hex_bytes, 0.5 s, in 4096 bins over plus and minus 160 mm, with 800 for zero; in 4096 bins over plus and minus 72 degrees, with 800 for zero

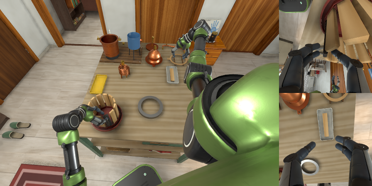R 293 583 780, 1 99 16, 100 1 -8, 52, tips 0 -35 146, 12 34 147, -12 34 147. L -210 666 329, 52 82 24, -42 0 91, 29, tips 0 23 145, 12 -22 147, -12 -22 147. Base. Head -32 53. Camera 1593, 0 80 60, 100 0 0

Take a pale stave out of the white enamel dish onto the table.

8008008008008008009678008008008008008008008008008038078357FB7FD806E6F8007B9800800854801800854801800800800800800
